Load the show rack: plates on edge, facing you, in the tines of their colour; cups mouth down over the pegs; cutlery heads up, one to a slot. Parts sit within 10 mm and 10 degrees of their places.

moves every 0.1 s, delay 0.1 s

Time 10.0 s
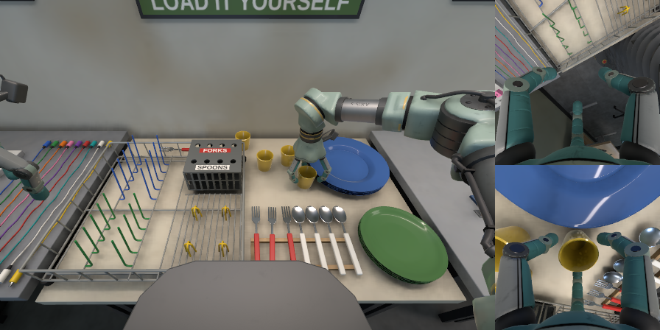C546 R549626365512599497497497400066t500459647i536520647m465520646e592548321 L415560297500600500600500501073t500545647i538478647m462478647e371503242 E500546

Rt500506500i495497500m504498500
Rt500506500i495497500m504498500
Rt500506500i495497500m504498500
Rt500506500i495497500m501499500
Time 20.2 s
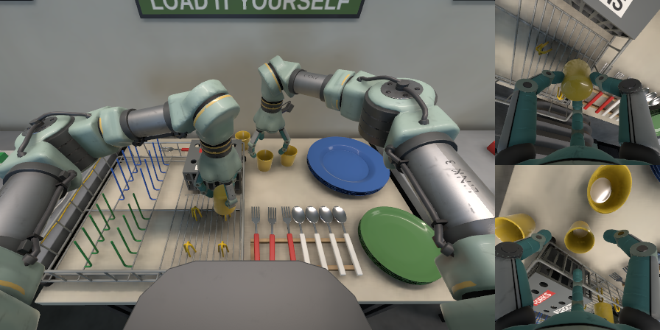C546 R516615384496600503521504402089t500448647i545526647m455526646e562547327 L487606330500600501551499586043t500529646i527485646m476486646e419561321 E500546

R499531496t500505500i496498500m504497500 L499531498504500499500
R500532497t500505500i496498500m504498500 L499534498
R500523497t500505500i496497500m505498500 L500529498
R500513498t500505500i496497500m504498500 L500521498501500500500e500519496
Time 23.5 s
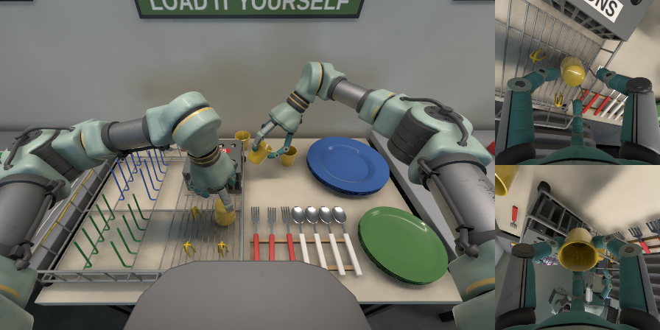C546 R512604372440576475525489404049t500469646i529517646m471517646e581558324 L485605331514598515554480582068t500543647i536479647m464479646e409566317 E500546

R488476474483499537500 L484455506524512467500i501499500m499499500
R488477474483499537500 L485457506524512466500
R487478474483499537500 L485457507523511465500
R486478473483499537500 L486458508522511465500
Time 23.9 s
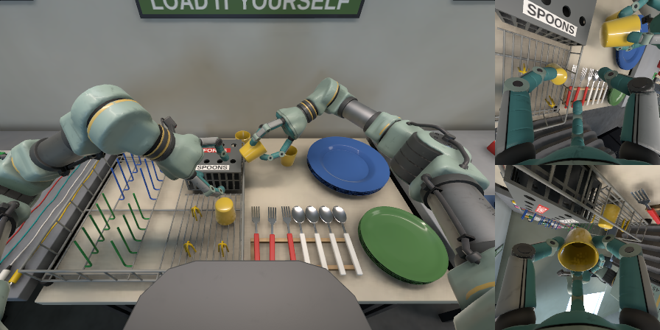C546 R508595364416540463533482407049t500469646i529517646m471517646e586570321 L481589334550580534550441564072t500544647i538478647m462478646e391575304 E500546

R485478472483499537500 L493462511520510468500
R484478471483499537500 L501469513518508472500
R483478470483500537500 L505480512512505480500
R484480471483500536500
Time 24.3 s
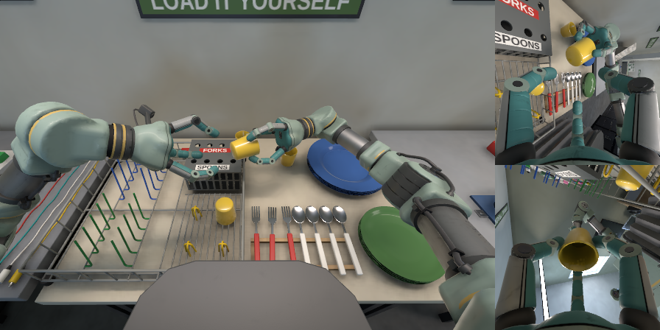C546 R503588357409501458541480411049t500469646i529517646m471517646e587586316 L479577337575551541533417545072t500544647i538478647m462478646e383588288 E500546

R489485479488500526500
R494491488493500515500
hold
R500497497
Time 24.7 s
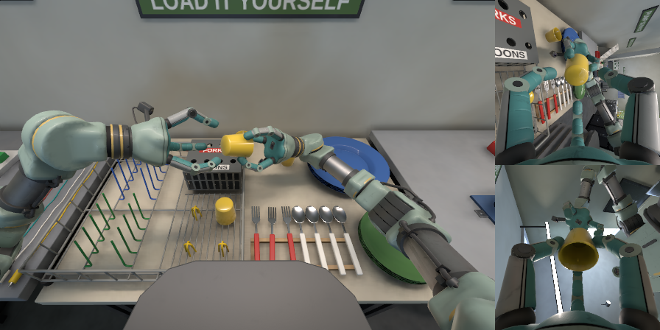C546 R499582349416463461548481414049t500469646i529517646m471517646e583600310 L480573339582538542522410537072t500544647i538478647m462478646e384593286 E500546

R501498498
hold
hold
hold
L510502501501499501500t500495500i496502500m504503500
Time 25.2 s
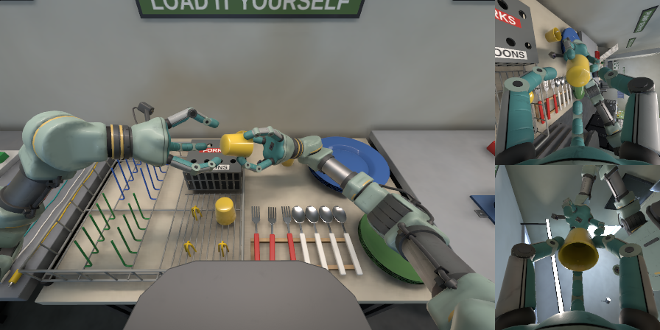C546 R499581348417460462548481414049t500469646i529517646m471517646e583601309 L481573340583537542522410537072t500544647i538478647m462478646e384593286 E500546

L520506504501498501500
L527510508501497502500t500495500i496502500m504502500
L527510510t500495500i496503500m504502500
L520507508t500494500i496503500m504502500
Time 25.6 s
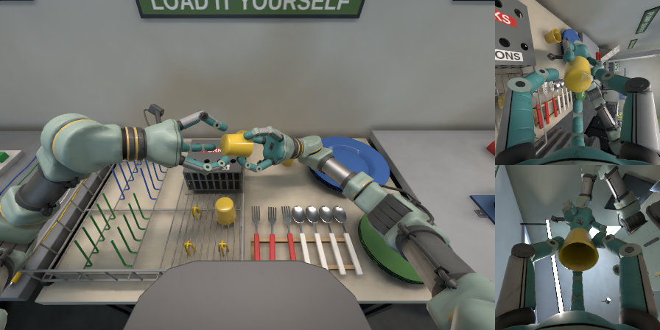C546 R499581348417460462548481414049t500469646i529517646m471517646e583601310 L485575341582538544522410537064t500540647i535480647m465480646e387594289 E500546

Lt500494500i496503500m504502500
Lt500494500i495502500m504502500
L501499499t500494500i495502500m504502500
Lt500494500i495502500m504502500
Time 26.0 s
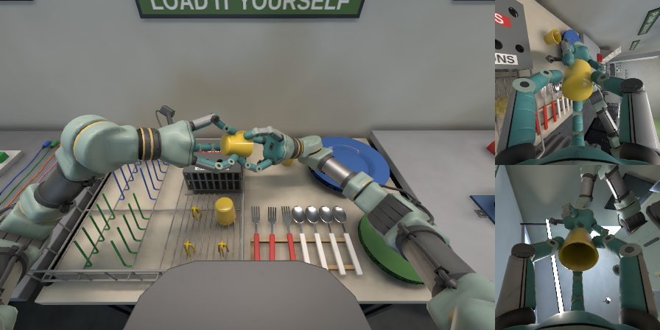C546 R499581348417460462548481414049t500469646i529517646m471517646e583601309 L490577343581539545523410537050t500531647i529483647m471483646e391596293 E500546

Ri482491494 Lt500500499i496503500m504502500
Lt500501499i500501500m504502500
Lt500495499i497502499m502501500
Lt500489497i491505496m507504497
Lt500484495i484509493m513508494
Lt500484494i482511492m516509493
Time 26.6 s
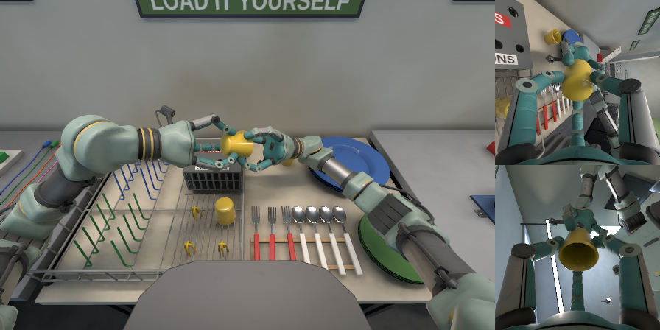C546 R499581348417460462548481414049t500469646i529517646m471517646e583601309 L490577343581539545523410537044t500529647i527484646m474485646e391596293 E500546

Li483511493
Lt500485495m515509494
hold
Rt500506498i491495497m508495497
Rt500499500i499500500m501500500
Rt500499500i501501500m499501500
Rt500498500i502501500m498501500
Rt500497500i503502500m497502500
Rt500491500i506504500m493504500
Rt500484500i514508499m487507500
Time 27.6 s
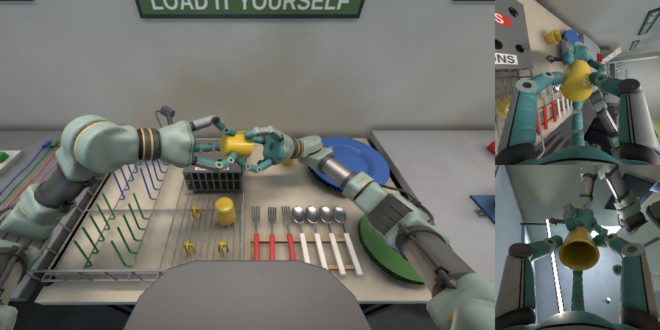C546 R499581348417460462548481414057t500465647i533519647m468519646e583601309 L490577343581539545523410537043t500528647i526484646m475485646e391596293 E500546

Rt500486500i511506500
hold
hold
hold
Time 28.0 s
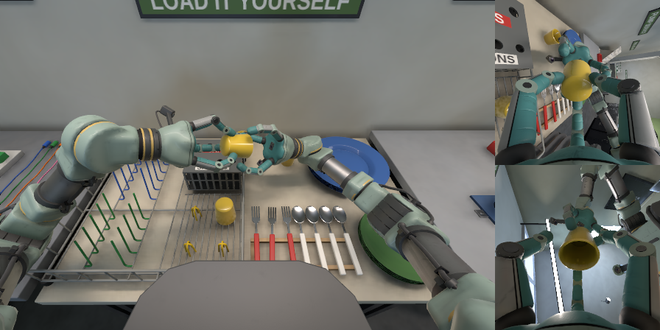C546 R499581348417460462548481414084t500450647i544525647m457525646e583601309 L490577343581539545523410537043t500528647i526484646m475485646e391596293 E500546

hold
Li484512493
hold
R510503504501500497500
R528511515502501492500
R541517525504504483500 L494499495498500503500
R544519529506506473500 L482499489495500509500
R539517529507509466500 L473504484491500518500
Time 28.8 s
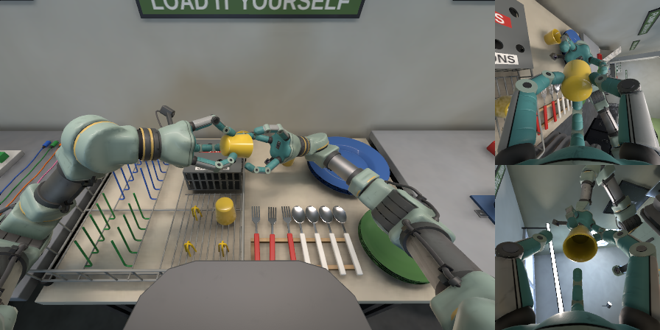C546 R505585352413467462546479413085t500449647i544526647m456525646e586597311 L489577343580539545523410537043t500528647i526484646m475485646e391595293 E500546

R532514528507511462500 L471511482487501525500
R527513527507512461500 L473518484483500531500
R525512527506512460500 L476522486482500533500
R524513527506511460500 L478524488481500535500
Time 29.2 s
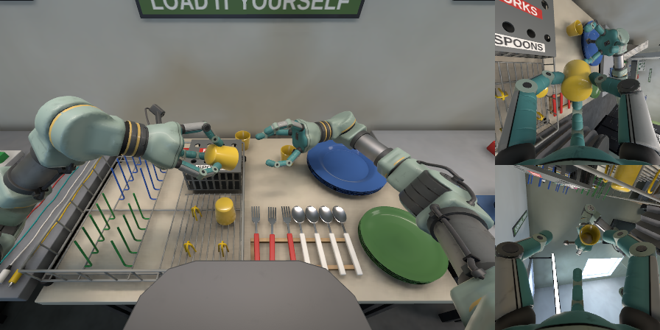C546 R515591362404506471526472408086t500449647i544525647m456525646e596584313 L481581338569562538543423548043t500528647i526484646m475485646e385582295 E500546

R522513527505510460500 L479525488481500535500
R521512526506508459500 L480526488481500535500
R520512526506506459500 L480527488482500535500
R520512526506503458500 L481531489483500534500
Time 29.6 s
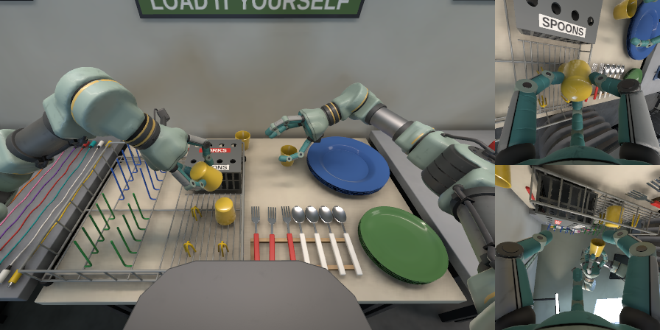C546 R523598371414548483503471404086t500449647i544525647m456525646e599569316 L473591334539590521567457561043t500528647i526484646m475485646e389567304 E500546

R519513527506501458500 L484537491484500531500i485513494
R520513528507501458500 L488534493488500524500
R520514528507501458500 L493523495493500515500
R519518527508501459500
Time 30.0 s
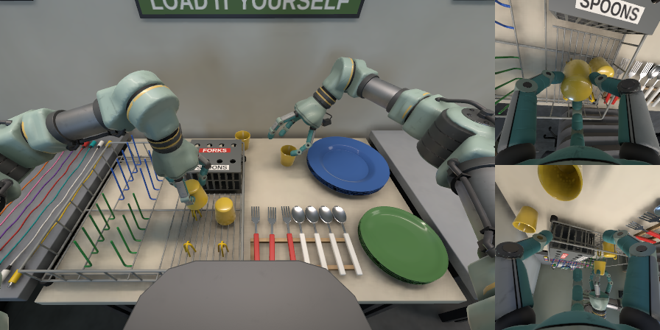C546 R530604381445583489489480403086t500449647i544525647m456525646e590554321 L467603331506600503575494565043t500528647i527485647m475485646e397558311 E500546

R517525524508502462500 L499502498
R513525518507502470500 Li483512493m514510494
R508518511504501481500
hold
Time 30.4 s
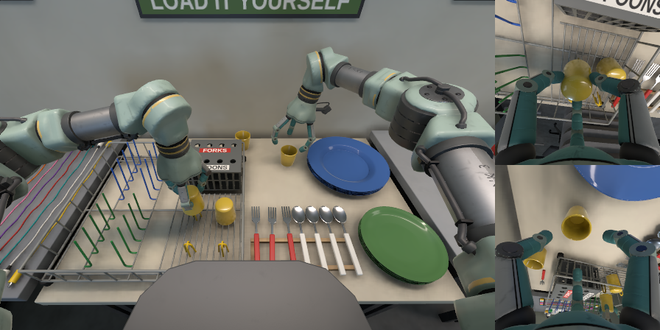C546 R537612390483599497481494402086t500449647i544525647m456525646e575548326 L466606330500600501576500565043t500528647i527485647m475485646e399558312 E500546

hold
hold
hold
hold
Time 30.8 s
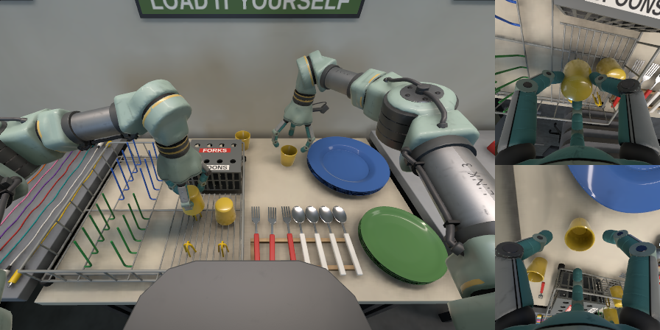C546 R538614391491600499481497402086t500449647i544525647m456525646e570548326 L466606330500600501576500565043t500529647i527485647m475485646e399558312 E500546

R500506496t500505500i496498500m504497500 L500510499501499500500
R499514496501501501500 L500521498502499500500
R500521495t500505500i496498500m504498500 L500531498502500500500
R500523496t500505500i496497500m504498500 L501533499
R500523497t500505500i496497500m504498500 L501528499
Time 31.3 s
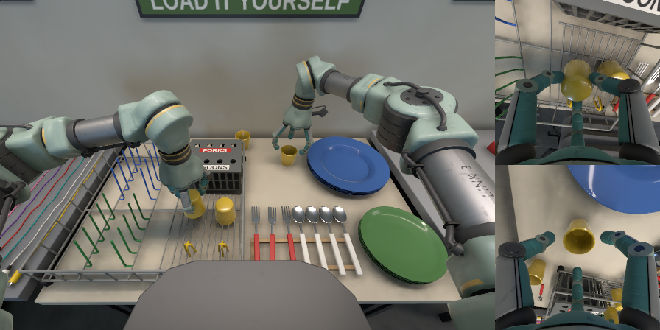C546 R538618391491600499480498402077t500454647i541524647m460523646e572550326 L466611330500600502575499566043t500529647i527485647m475485646e399561312 E500546

R500522498t500505500i496497500m504498500 L500520499
R500515498t500505500i495498500m504498500 L500511499
Rt500505500i495498500m504498500 Lm513511494
R500502498t500505500i495498500m504498500
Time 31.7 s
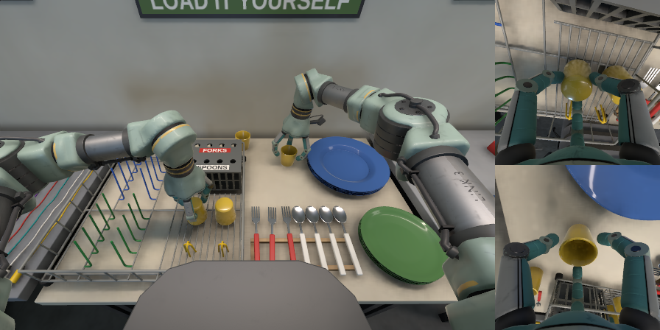C546 R538624391491600500480498402067t500459647i537521647m463521646e571555326 L466619330500600503576499566043t500529647i527485647m475485646e398566311 E500546

Rt500505500i495497500m504498500
Rt500505500i495497500m504498500
Rt500505500i495497500m504497500
Rt500500499i500499500m504497500
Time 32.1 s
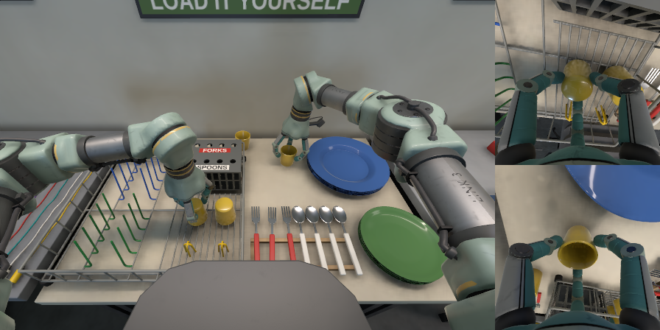C546 R537626391491600500480498402055t500466647i531518647m469518647e571555326 L466620330500600503576499566043t500529647i526485647m475486646e398566311 E500546

Rt500501499i498498499m501499499
Rt500507498i492495497m507496498
Rt500513497i485492495m513493496
Rt500515495i482490493m517491494
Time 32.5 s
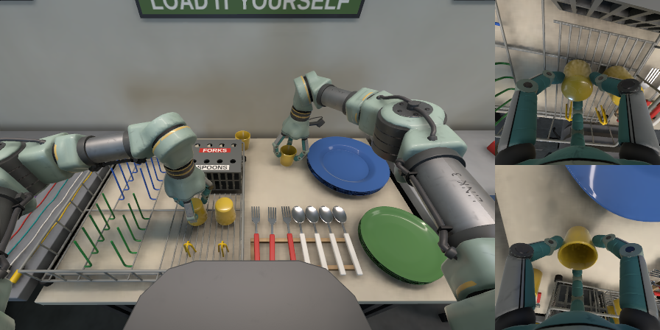C546 R537626391491600500480498402051t500468646i530517647m470517646e571555326 L466620330500600503576499566043t500529647i526485647m475486646e398566311 E500546

Rt500513496
R498489494500499504500 Lt500492497i492506497m507505497
R494473487499498512500 Lt500501500i499500500m501500500
R489461476497496522500 Lt500501500i501499500m499499500
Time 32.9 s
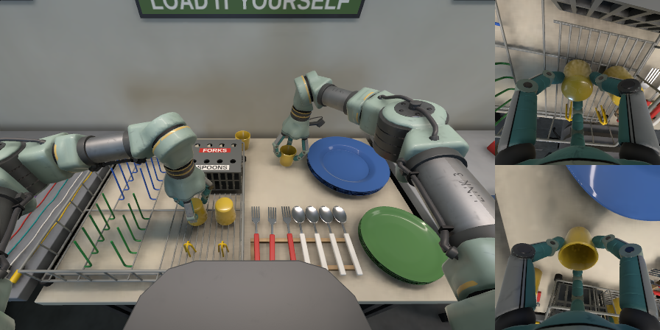C546 R537625390489599500481497402049t500469646i529517646m471517646e572555326 L466620330500600503576499566044t500530647i526485647m474486646e399566311 E500546

R484458466496494532500 Lt500502500i502499500m498499500
R480462459495492538500 L501487499501500499500t500503500i503498500m497498500
R478466456494492541500 L501466499503502498500t500508500i507497500m493496500e498485501
R477469456494491543500 L502451499507506493500t500513500i510494500m489493501
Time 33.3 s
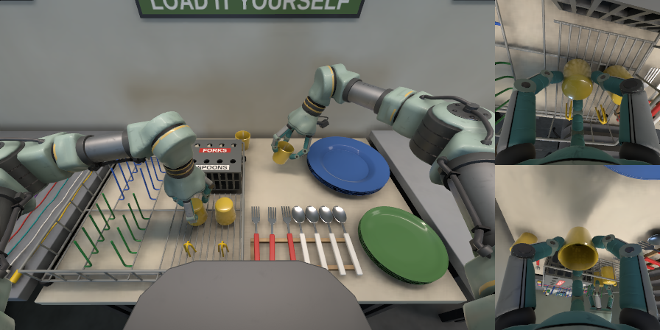C546 R531613380457590493490488401049t500469646i529517646m471517646e588554322 L466618330500600503576498565051t500533647i529483647m471484646e398566311 E500546

R477471457493491543500 L503449498512512486500t500510499m492495500
R476472458493492543500 L504455497517518480500i505497500
R476473459492493543500 L505462497519521476500
R475474458492495543500 L506467497520522474500m499499500
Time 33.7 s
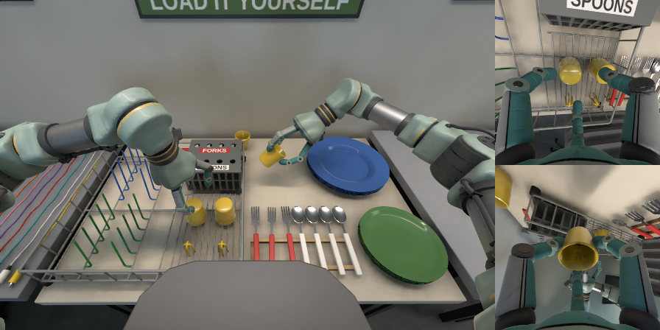C546 R522603366422560482507479402049t500469646i529517646m471517646e600565315 L467603330517597515582478553072t500545646i538478647m462479646e392562308 E500546

R475474458492496543500 L507470498520522474500
R475474458492497543500 L508472498521522473500
R474473457492498544500 L508473498522521473500
R473473456492498544500 L508473499523519473500
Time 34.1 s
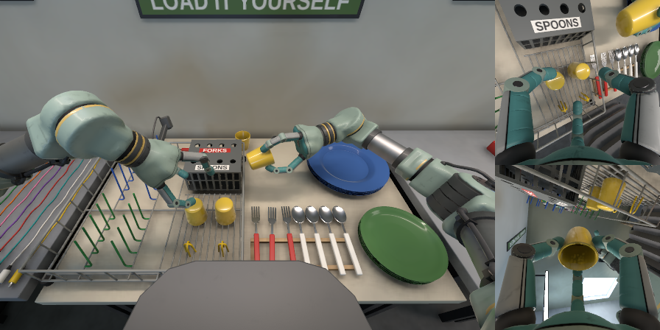C546 R514595354406522474521477405049t500469646i529517646m471517646e605582308 L470594330545585527581449527073t500545646i538478647m462478646e381568296 E500546

R471473454492497544500 L509473499524518473500
R476477462494498536500 L510473500525517473500
R485485475496499523500 L511473500525517474500
L517476502524516475500
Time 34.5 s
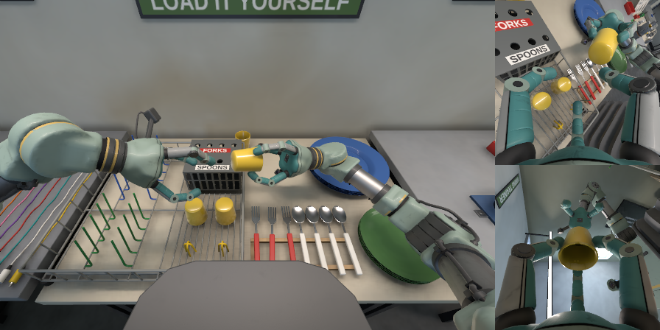C546 R505585340408471472534483407049t500469646i529517646m471517646e600603299 L475584330576556533562422490073t500545646i538478647m462478646e373577282 E500546

L526482506522515477500
L529489507517511482500
L521494505510507489500
hold
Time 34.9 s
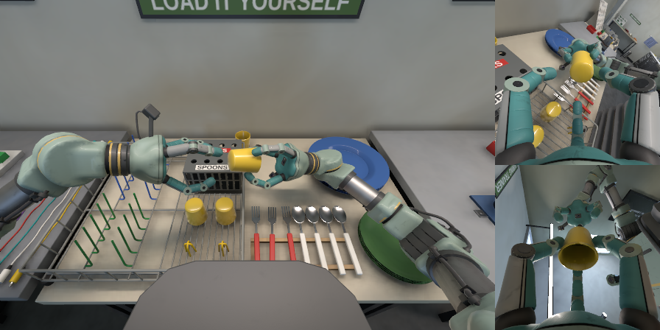C546 R504584338410465473535483408049t500469646i529517646m471517646e598607297 L482578332591529530539415463073t500545646i538478647m462478646e375587278 E500546

hold
hold
hold
hold
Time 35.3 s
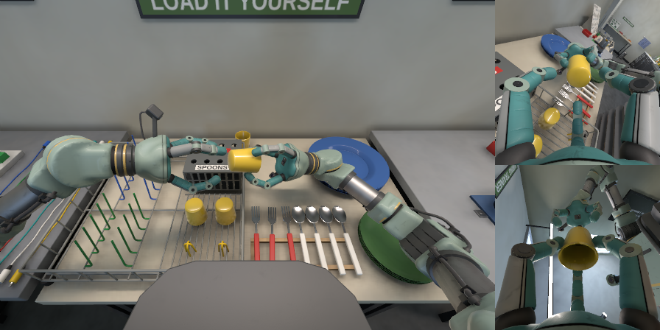C546 R504584338410465472535483408049t500469646i529517646m471517646e598607297 L484578332592526529536415461073t500545646i538478647m462478646e376590278 E500546

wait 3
L501499499
hold
hold
L511503501501501500500t500495500i496503500m504502500
L520506503501502499500
L528508505t500495500i495503500m504502500
L529507506t500496500i495503500m504502500
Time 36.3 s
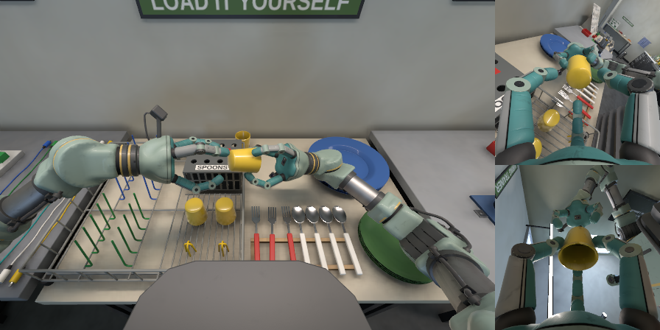C546 R504584338410466472535483408049t500469646i529517646m471517646e598607297 L487579333593525528535415460067t500541646i536479647m464479647e378591280 E500546

L521505504t500496500i495503500m504503500
L512502501t500496500i495503500m504503500
Lt500496500i495503500m504503500
Lt500496500i495503500m504502500
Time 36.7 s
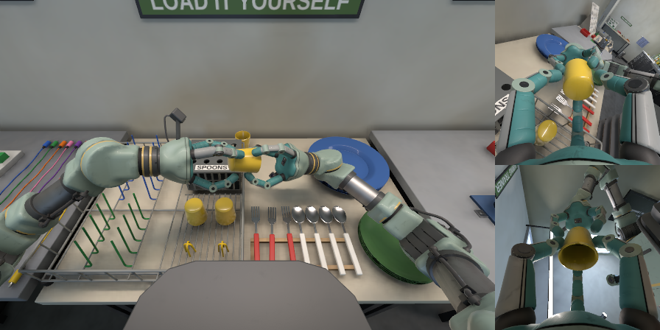C546 R504584338410465472535483408049t500469646i529517646m471517646e598607297 L494581335593525527534415460056t500536646i530483647m469482647e384595285 E500546

Lt500496500i495503500m504502500
Lt500496500i495503500m504502500
Lt500501500i499500499m504502500
Lm501501500
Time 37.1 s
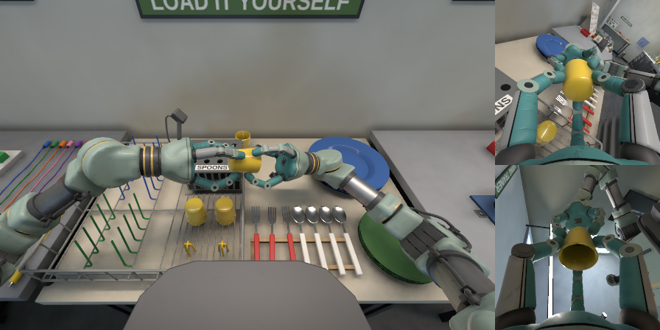C546 R504584338410466472535483408049t500469646i529517646m471517646e598607297 L494581335593525527534415460046t500533647i526485647m473485647e384595285 E500546

Lt500494499i492505497m506503498
Lt500488497i485509495m512507495
Lt500485495i481511492m517510492
Ri482491494 Lm516509493
hold
Lt500487496i482511492
Rt500506498i491495497m509496497
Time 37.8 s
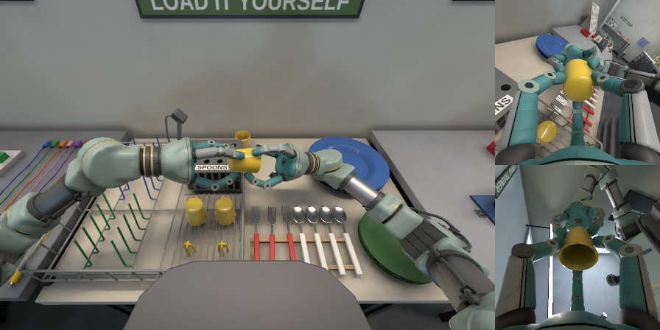C546 R504584338410465472535483408050t500469646i529517646m471517646e598607297 L494581335593525527534415460043t500531646i524485646m475486646e384595285 E500546

Rt500499500i500499500m501500500
Rt500498500i501501500m499501500
Rt500497500i502501500m498501500
Rt500497500i503502500m497502500
Rt500492500i506504500m493504500
Rt500484500i513507500m487507500
Rt500486500i511506500
